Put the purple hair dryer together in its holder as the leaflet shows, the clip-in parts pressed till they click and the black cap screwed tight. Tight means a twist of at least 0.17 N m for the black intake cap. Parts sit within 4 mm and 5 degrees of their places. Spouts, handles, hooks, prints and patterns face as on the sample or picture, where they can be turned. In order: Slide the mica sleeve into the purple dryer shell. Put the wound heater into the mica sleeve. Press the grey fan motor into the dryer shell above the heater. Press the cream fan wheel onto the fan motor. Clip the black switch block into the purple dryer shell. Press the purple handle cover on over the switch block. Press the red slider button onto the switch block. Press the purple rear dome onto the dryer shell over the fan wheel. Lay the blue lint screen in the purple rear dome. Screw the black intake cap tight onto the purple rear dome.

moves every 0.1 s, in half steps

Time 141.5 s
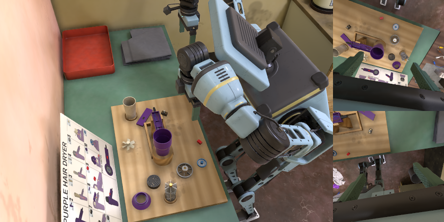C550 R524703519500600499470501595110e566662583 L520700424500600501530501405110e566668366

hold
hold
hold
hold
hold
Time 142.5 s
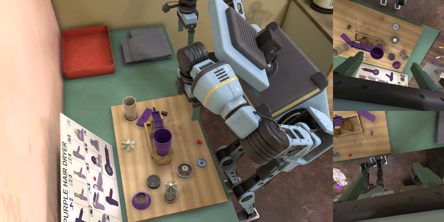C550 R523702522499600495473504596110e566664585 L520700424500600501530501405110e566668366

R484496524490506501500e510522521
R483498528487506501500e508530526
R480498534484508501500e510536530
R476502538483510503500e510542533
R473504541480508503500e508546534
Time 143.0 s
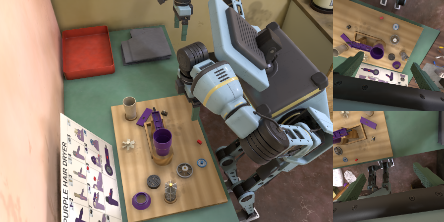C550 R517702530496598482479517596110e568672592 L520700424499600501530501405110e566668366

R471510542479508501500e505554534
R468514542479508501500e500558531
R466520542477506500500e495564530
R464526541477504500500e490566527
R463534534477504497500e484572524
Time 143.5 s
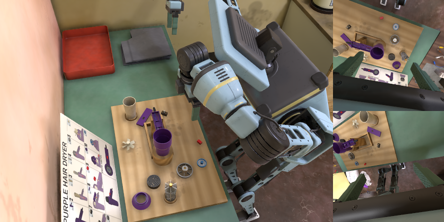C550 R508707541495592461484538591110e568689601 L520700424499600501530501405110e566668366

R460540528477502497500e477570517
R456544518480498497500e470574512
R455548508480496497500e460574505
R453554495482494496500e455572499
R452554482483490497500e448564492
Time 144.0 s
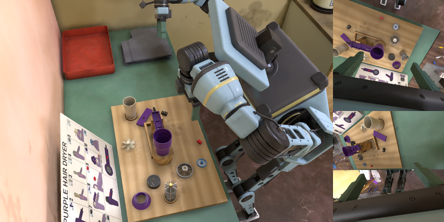C550 R496719543500583444483555582110e559709603 L520700424499600501530501405110e566668366

R449554471486488497500e441560482
R448554458490486496500e434554475 Le499500501
R450550446493482496500e430544468
R453544434496480499500e428532461
R456542429500480500500e428524455
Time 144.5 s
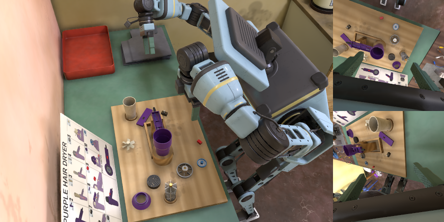C550 R483732530512578439473562573110e541722596 L520700424500600501530501405110e566668366

R460536425504478501500e428512450
R464530420508476503500e428500444
R467524420511478506500e436492443
R470518423513478507500e438482440
R473514429517478509500e443470439
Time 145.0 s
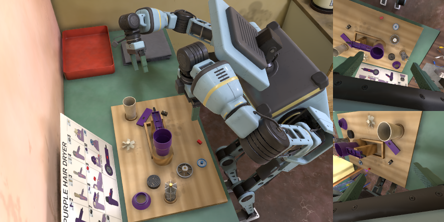C550 R473739509521584450455554571110e522721581 L520700424500600501530501405110e566668366

R475510435518480510500e448466439
R478502440520482512500e457464442
R479500447521482513500e464456443
R478496454522484514500e468452442
R479490462522486514500e475452446
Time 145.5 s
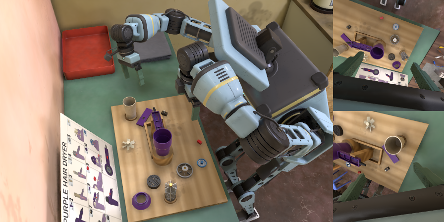C550 R468739494518594471438533571110e511710565 L520700424499600501530501404110e566668366

R481492469522488514500e482454450 Le501498499
R480488474522490514500e489458457
R483484480520490514500e491460459
R485484484518492513500e496460465
R485486490517494512500e499466470
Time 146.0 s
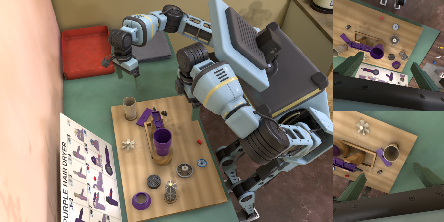C550 R463736488507599491429511569110e508699552 L520700424500600501530501405110e566668366

R486482491514496511500e500468475
R489486494511496509500e502472479
R490490496510498507500e502478482
R493492499506498506500
R496496499503498503500
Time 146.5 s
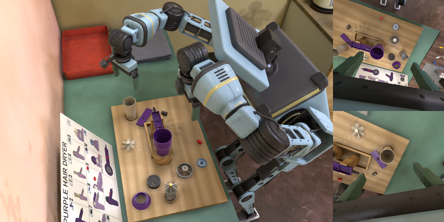C550 R460733487500600499426500568110e508692547 L520700424500600501530501405110e566668366

R499498501501500501500
hold
hold
hold
R501514499500496500460
R500534497500494500460
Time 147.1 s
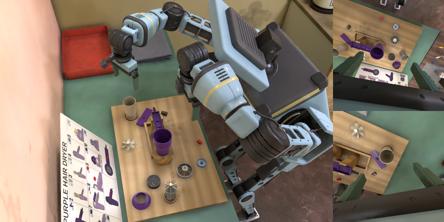C550 R461734487500600500426500567110e508693547 L520700424500600501530501405110e566668366

R500562497500488500460
R501582496500482500460e491530506
R503586494500482497460
R503572494499486499460
R503552497500490500461
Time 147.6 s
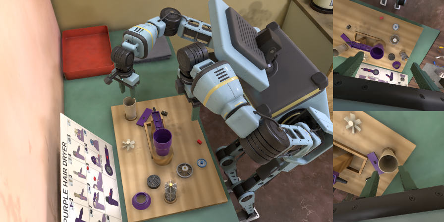C550 R461753485501600500418501557038e506701548 L520700424500600501530501405110e566668366

R501530499500492500500
R500514500
hold
hold
hold
R500510500
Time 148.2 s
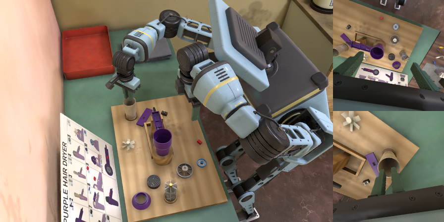C550 R461757485501600500416501554014e505703549 L520700424500600501530501405110e566668366

R499524499
R499540499501500501500
R499546499
R500538500
R500522500500500500519e499504499
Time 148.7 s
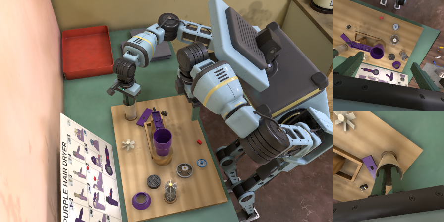C550 R461766485500600500416500554014e505707549 L520700424500600501530501405110e566668366

R500512500
hold
hold
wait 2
R500486500 L497510491500494500460
R500468500 L493522482500488500460
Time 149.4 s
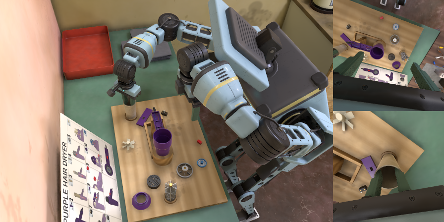C550 R461767485500600501416500554030e505707548 L520701424499600501531501405104e566668366

R500438500 L486540466500476500460
R500418500 L479556453500466500460
R500414497e507456493 L475570440500458500460
R504422490 L472576435500454500466
R517428472500500500500 L471578433500452500500
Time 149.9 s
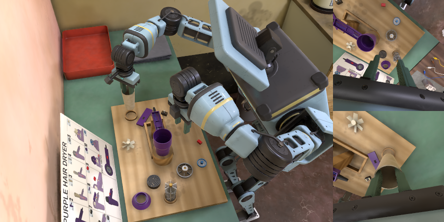C550 R461747485500600500416500554030e506698547 L515716411500600501560501420033e567675356

R532434449 L471578433500452500500e509530466
R543442433 L472576435500452500500
R550448423 L474576433500452500500
R553456417e502470448 L472576435500452500500
R555460416e503468441 L472578435499452501500
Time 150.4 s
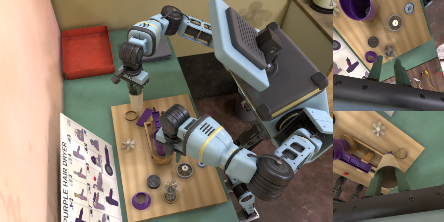C550 R473732467500600501416500554030e506690536 L507737393500600501589500454027e569685347

R556464414e506472441 L474576436497454500500
R556466414e508474434 L474570439499456499500
R555468413499502501500e511474431 L478560449500464500500
R556470414e512478427 L482548459499472501500
R556472414e516480425 L488532473499480501500
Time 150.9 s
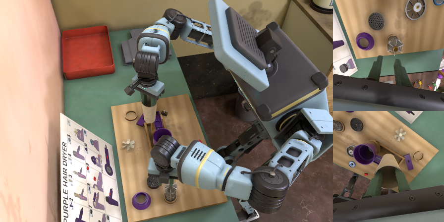C550 R488723444499600500416499554030e508683518 L501755378501600500599499489027e569693344

R553478420e519484428 L493520484499488501500
R545494434e516492442 L499508493
R533514451e509502460 L500502497500498500500
R517536472 L499498501
R507552487
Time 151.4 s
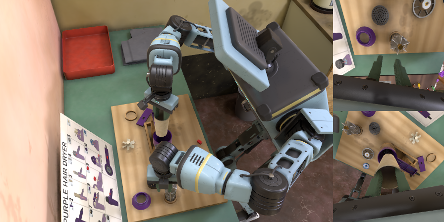C550 R499724428500600500416499554030e511682504 L500757376500600500600500496027e569694343

R501546499
R500530500
R500514500
hold
hold
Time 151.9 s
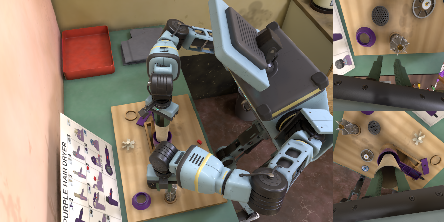C550 R499732428500600500416500554030e510685504 L500757376500600500600500495027e568694343

R501514501
R501530501
R501550501500498500500e491518506
R503562503e490522507
R503570503e487530504
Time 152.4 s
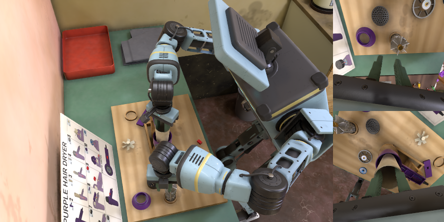C550 R500741428500600500416500554030e508689505 L500757376500600500600500495027e568694343

R500570503e487532504
R499570501e489534503
R500566500e490534498
R500556500e493526499
R501542499e496518499
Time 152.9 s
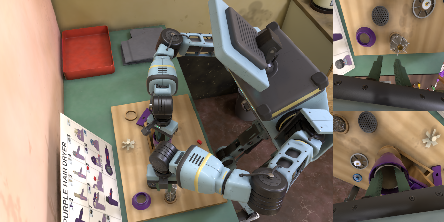C550 R500759428500600500416500554030e505698506 L500757376500600500600500495027e569694343

R501536501e496518499
R501532501e496518499
R500524500e499508499
R500520500e499508499
R500512500
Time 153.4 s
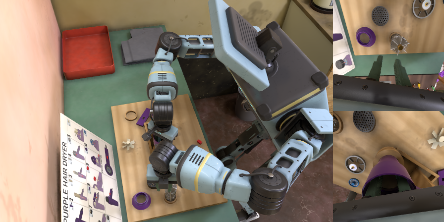C550 R500767428500600500416500554030e504701505 L500757376500600500600500495027e568694343

hold
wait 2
R500504500
R500502500500500500490
hold
hold
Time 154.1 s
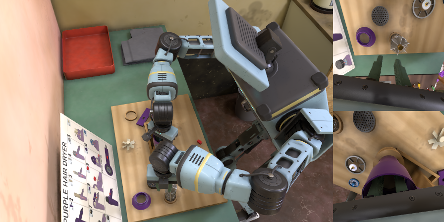C550 R500767428500600500416500554020e504702505 L500757376500600500600500495027e568694343

hold
R500498500
hold
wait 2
R500486500
R500468500
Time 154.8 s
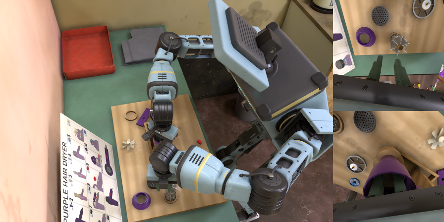C550 R500765428500600500416500554020e504701505 L500757376500600500600500495027e569694343

R500442500
R500420500
R499410499e513456502
R496414501e514454500 L501500501
R484434507 L508494509500494500500
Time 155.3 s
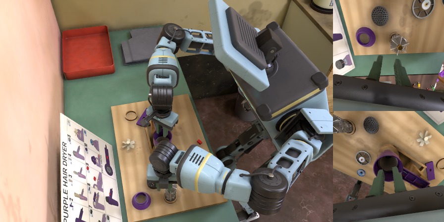C550 R499744429500600500416500554020e507691506 L500757376500600500600500496027e569694343

R469460514500498500511 L515492519500488500500
R450494523500494500500 L522496529501480501500
R436520532500492500500 L528506534501476501500
R426542536501492499500 L521526524500482500500
R422556537501492499500 L510542513
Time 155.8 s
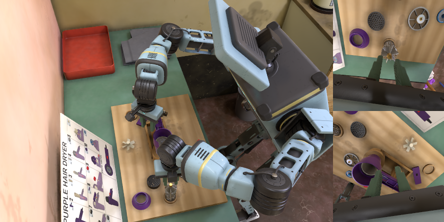C550 R484747436500600500413500549031e505694510 L506760383500600500599500512027e570693342

R423564536500492500500e488534517 L503540503500498500500
R425566537500492500500 L500528500500498500482
R427564537501492501500 L500514500
R429566536501492501500
R430568535500492500500
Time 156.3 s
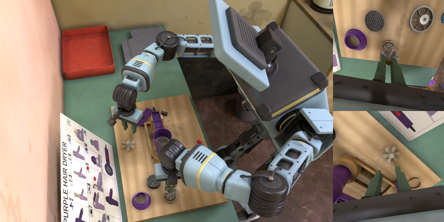C550 R463764445501600500409500542031e502705512 L506765383500600500599500513012e569695342

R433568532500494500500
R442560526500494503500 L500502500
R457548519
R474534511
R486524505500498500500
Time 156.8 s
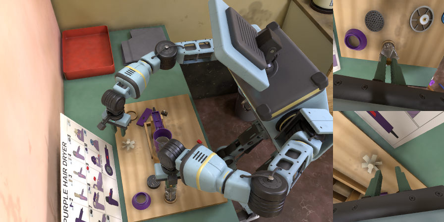C550 R451778451500600500408500539031e502715509 L506765383500600500599500513012e569695342

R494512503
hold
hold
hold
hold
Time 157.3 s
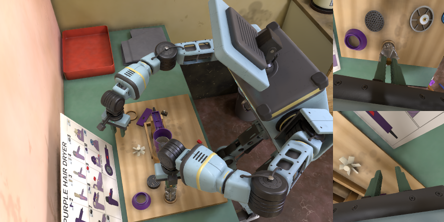C550 R451779451500600500408500538031e502716509 L506765383500600500599500513012e569695342

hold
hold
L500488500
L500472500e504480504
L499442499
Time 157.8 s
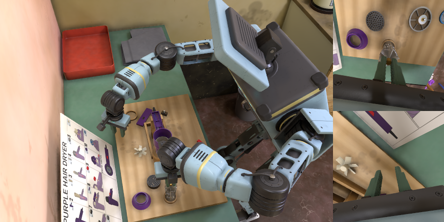C550 R451779451500600500408500538031e502716509 L506761383500600500599500513012e570694342

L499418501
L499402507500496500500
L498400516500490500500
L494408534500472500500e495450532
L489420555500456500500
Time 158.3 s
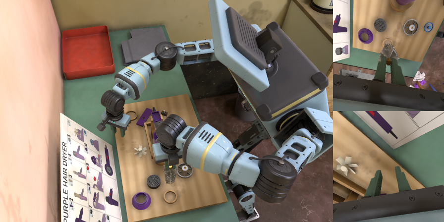C550 R451779451500600500408500538031e502716509 L505736388500600500596500527012e571683347

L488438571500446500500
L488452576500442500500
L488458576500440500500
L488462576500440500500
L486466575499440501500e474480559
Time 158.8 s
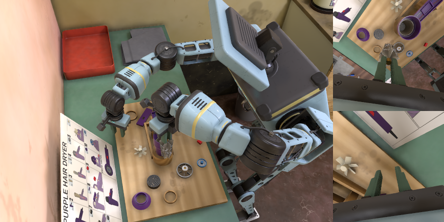C550 R451779451500600500408500538031e502716509 L502723408500600500568500573012e564673362

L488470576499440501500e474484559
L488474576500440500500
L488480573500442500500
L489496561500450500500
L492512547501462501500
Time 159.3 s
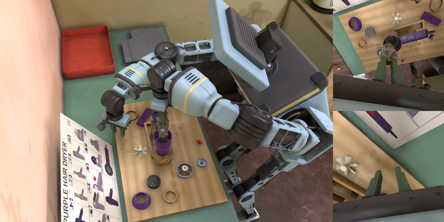C550 R451779451500600500408500538031e502716509 L498719427500600500524500597012e558669378

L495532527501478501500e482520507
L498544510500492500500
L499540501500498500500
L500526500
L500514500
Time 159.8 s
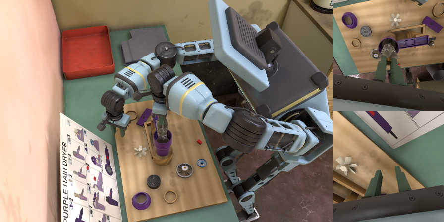C550 R451779451500600500408500538031e502716509 L498728430500600500517500599012e555673378

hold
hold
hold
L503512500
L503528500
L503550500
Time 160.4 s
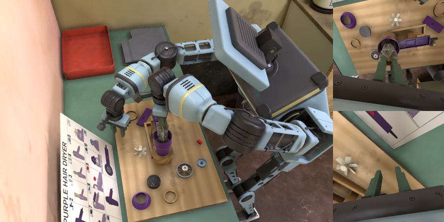C550 R451779451500600500408500538031e502716509 L498731430500600500517500598012e555674378

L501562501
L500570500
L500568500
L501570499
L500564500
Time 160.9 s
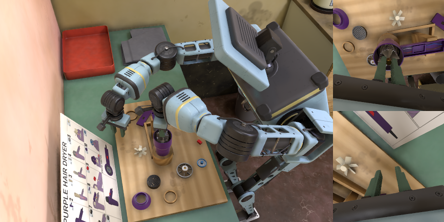C550 R451779451500600500408500538031e502716509 L498749430500600500517500598012e551682375

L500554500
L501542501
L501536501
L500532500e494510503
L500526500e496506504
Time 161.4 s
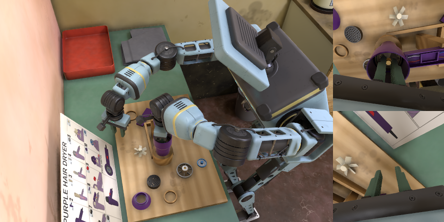C550 R451779451500600500408500538031e502716509 L498761430500600500517500599012e549687375

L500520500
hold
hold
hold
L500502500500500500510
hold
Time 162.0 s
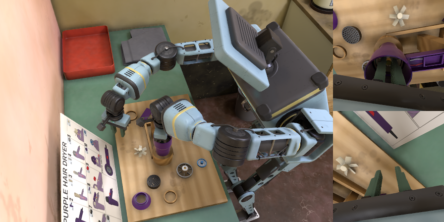C550 R451779451500600500408500538031e502716509 L498763430500600500517500599013e548688375

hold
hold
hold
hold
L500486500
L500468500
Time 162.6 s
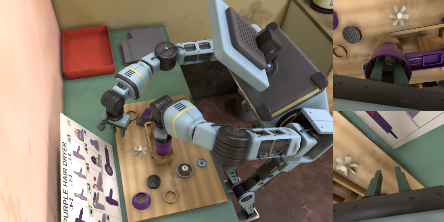C550 R451779451500600500408500538031e502716509 L498762430500600500517500598022e548687375

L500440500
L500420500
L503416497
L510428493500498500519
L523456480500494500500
